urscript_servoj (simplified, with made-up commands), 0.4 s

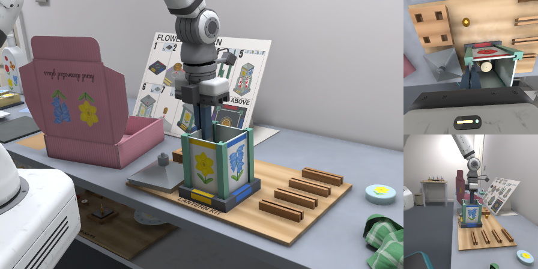R joints 34 36 113 0 32 -2, 466 -270 136, 0 0 -100, -53 -85 0, 3. Torso joints 518. Base. Camera -460 -426 488, 92 16 -35, 15 -99 -6
servoj([0.5889, 0.6230, 1.9722, 0.0063, 0.5503, -0.0378])
rq_move(249)
set_torso([0.518])
set_base([0.000, 0.000, 0.0000])

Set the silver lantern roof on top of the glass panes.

servoj([0.5889, 0.6158, 1.9724, 0.0068, 0.5569, -0.0380])
rq_move(224)
set_base([0.000, 0.000, 0.0001])
